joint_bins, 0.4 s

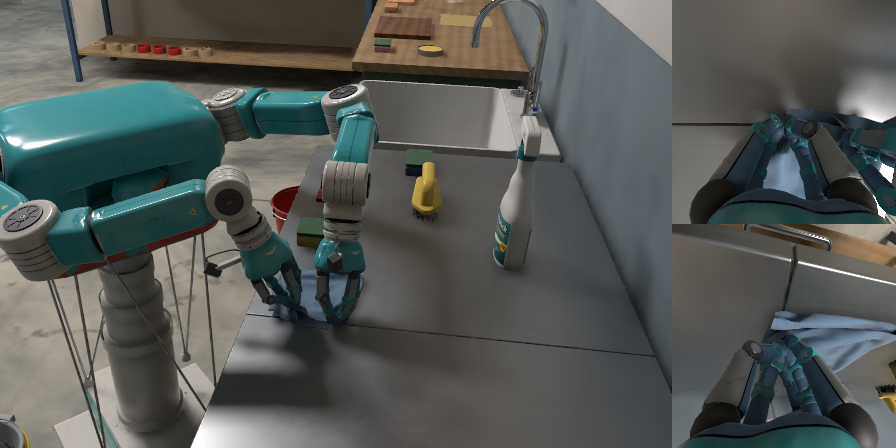R joints 96 15 -56 62 76 -80 -36, 572 88 31, 25 33 -91, -23 93 28, 0, tips 0 -3 120, 10 0 128, 0 6 124, -4 0 126. L joints 103 45 -87 70 -73 66 -45, 630 133 17, 24 -26 -93, -2 -96 26, 3, tips 0 6 125, 8 0 127, 0 -10 124, -9 0 124. Torso joints 296. Camera 1265 -362 653, -68 53 -50, 60 80 2

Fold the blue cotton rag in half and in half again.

128 128 128 128 128 128 128 0 128 128 128 128 128 128 128 128 128 128 128 128 131 129 129 127 130 132 128 0 128 108 108 97 128 94 128 158 100 158 128 98 128
